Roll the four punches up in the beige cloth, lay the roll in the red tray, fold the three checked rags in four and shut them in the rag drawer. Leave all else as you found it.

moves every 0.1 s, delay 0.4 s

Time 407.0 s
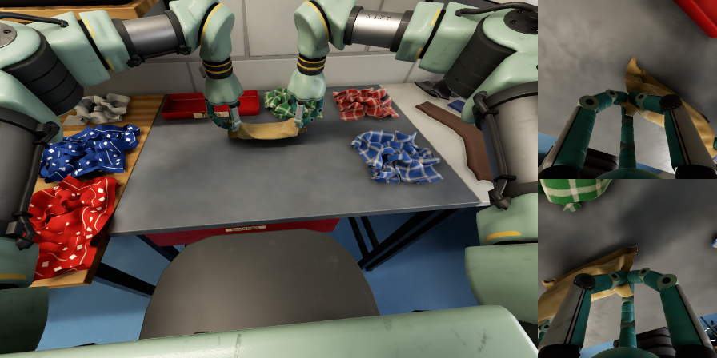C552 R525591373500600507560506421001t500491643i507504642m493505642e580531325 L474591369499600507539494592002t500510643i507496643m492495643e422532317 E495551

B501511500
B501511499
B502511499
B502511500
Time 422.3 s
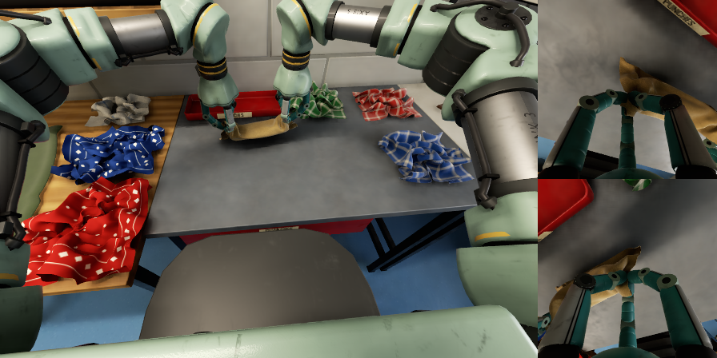C552 R515585375499600510560508420001t500491643i508504642m494505642e571527326 L470586367498600510544492590002t500510643i506496643m492495643e418528315 E495551

E582423
E606400
E612394
E598408
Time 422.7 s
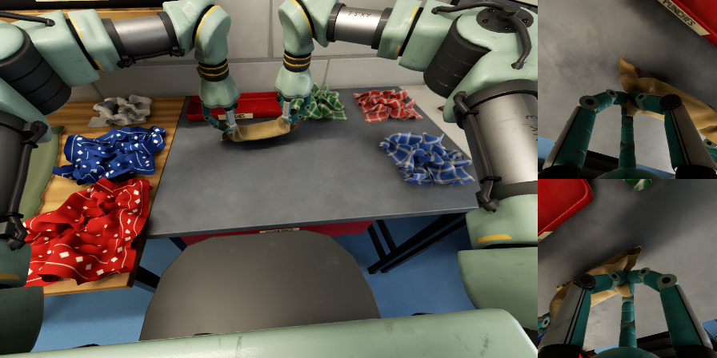C551 R516585375499600510560508420001t500491643i508504642m494505642e572527325 L471586367498600510544492589002t500510643i506496643m492495643e418528315 E497549

E566438
hold
hold
hold
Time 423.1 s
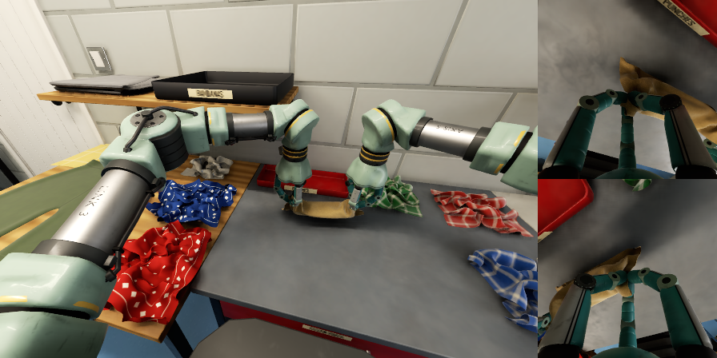C533 R559596357502600509531508405001t500491643i508504642m494505642e596537292 L514597364501600510570492570002t500510643i506496643m492495643e447538332 E522526

Ri475486479
hold
hold
hold
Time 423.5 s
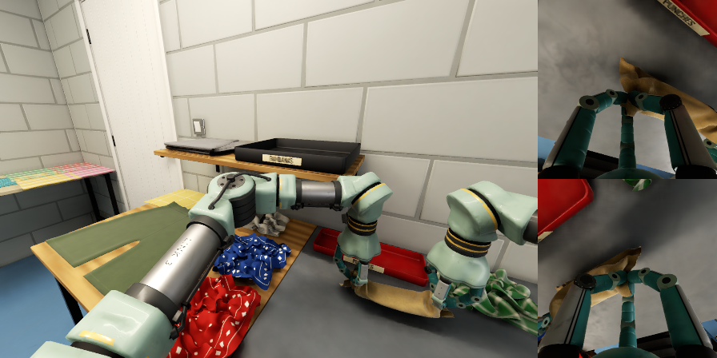C518 R596600335505600508503508400001t500491643i508504642m494505642e613541262 L554601354504600509587492548002t500510643i506496643m492495643e481542342 E531517

hold
hold
hold
hold
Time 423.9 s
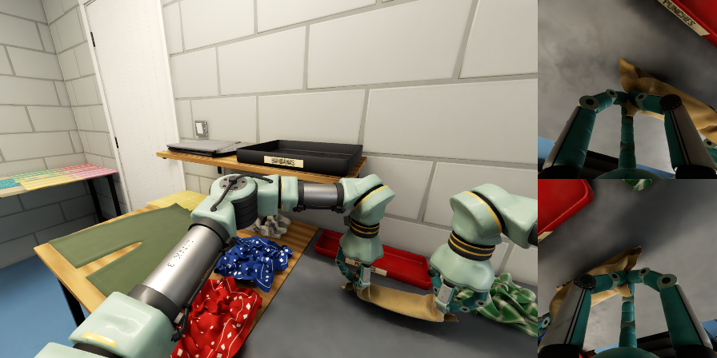C518 R596600334505600508502508400001t500491643i508504642m494505642e613541261 L555601353504600509588492547002t500510643i506496643m492495643e482542342 E532517

hold
hold
hold
hold
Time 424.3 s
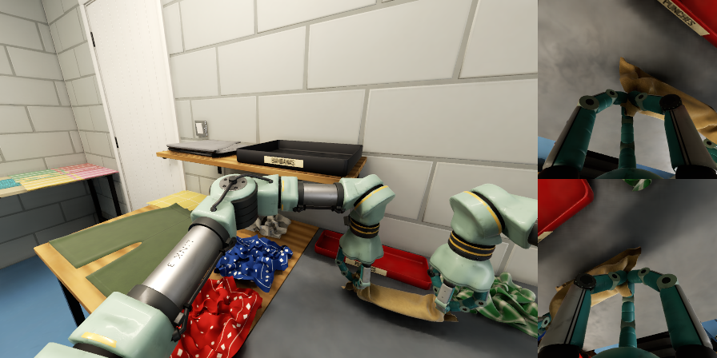C518 R596600334505600508502508400001t500491643i508504642m494505642e613541261 L555601353504600509588492547002t500510643i506496643m492495643e482542342 E532517

hold
hold
hold
hold
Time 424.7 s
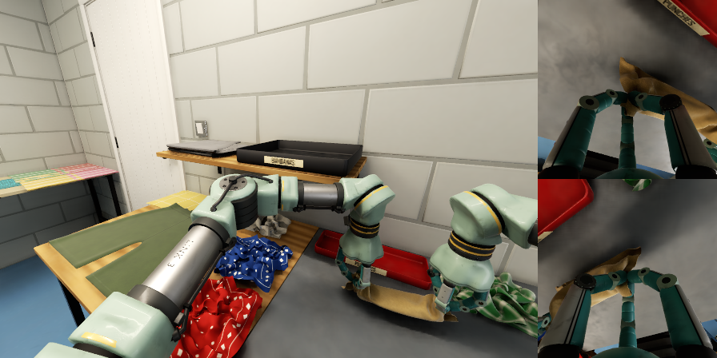C518 R596600334505600508502508400001t500491643i508504642m494505642e613541261 L555601353504600509588492547002t500510643i506496643m492495643e482542342 E532517

hold
hold
hold
hold
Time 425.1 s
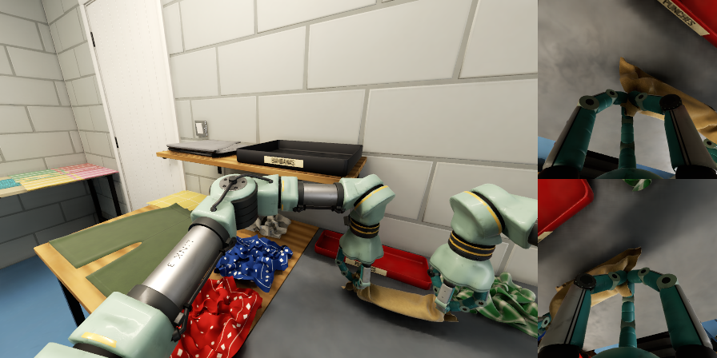C518 R597600334505600508502508400001t500491643i508504642m494505642e613541261 L555601353504600509588492547002t500510643i506496643m492495643e482542342 E532517

hold
hold
hold
hold
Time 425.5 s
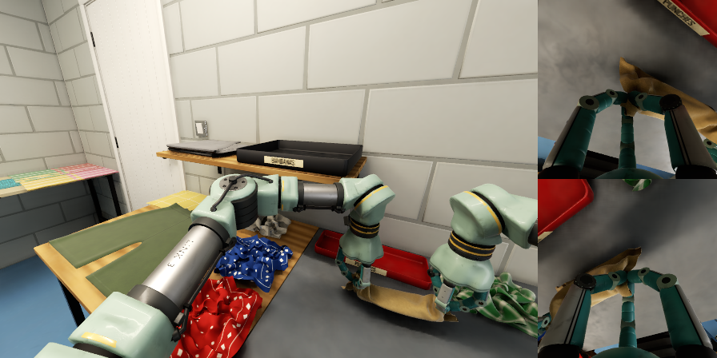C518 R596600334505600508502508400001t500491643i508504642m494505642e613541261 L555601353504600509588492547002t500510643i506496643m492495643e482542342 E532517

hold
hold
hold
hold
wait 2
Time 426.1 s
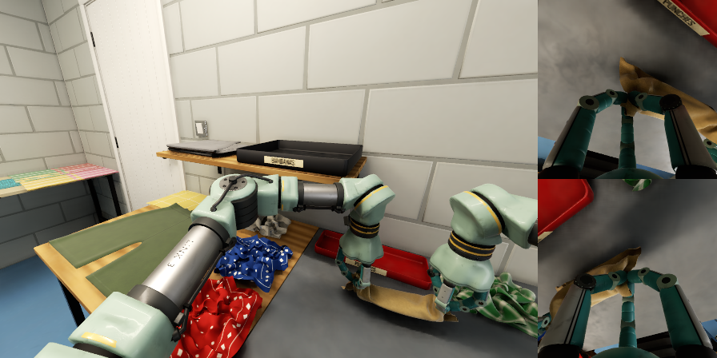C518 R596600334505600508502508400001t500491643i508504642m494505642e613541261 L555601353504600509588492547002t500510643i506496643m492495643e482542342 E532517

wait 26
E487508
E462525
E431546
E411559
E412559
E435543
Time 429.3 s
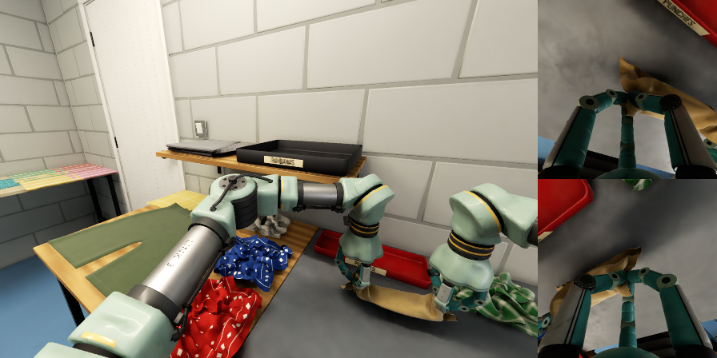C518 R596600334505600508502508400001t500491643i508504642m494505642e613541261 L555601353504600509588492547002t500510643i506496643m492495643e482542342 E530518

hold
hold
hold
hold
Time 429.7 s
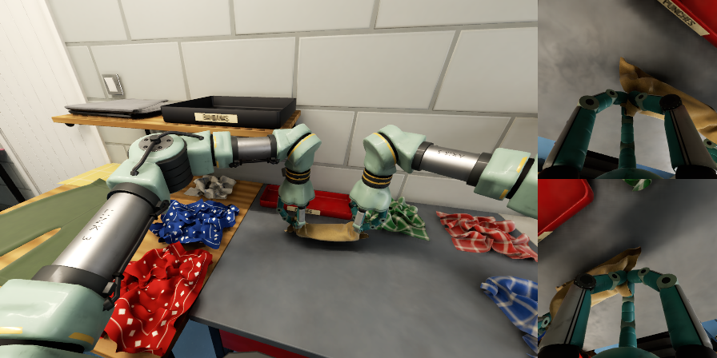C528 R565593357502600509528508404001t500491643i508504642m494505642e601534291 L520594365502600510572492569002t500510643i506496643m492495643e453535335 E510531

hold
hold
hold
R501497497502500500500 L500496499504499499500
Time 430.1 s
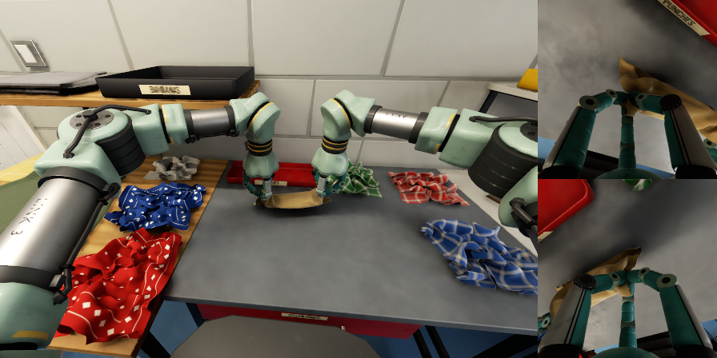C535 R537592368501600510545508411001t500491643i508504642m494505642e584533310 L491593368500600510559492581002t500510643i506496643m492495643e430534326 E506534

R503496496504500500500 L499495500509498498500
R504495495506500500500 L498494501512498498500
R504495495506500500500 L497494501513498498500
R503496496506500500500 L496495502513498498500
R502496497506500500500 L495495503513498497500
R501496498506500500500 L494496505514498497500
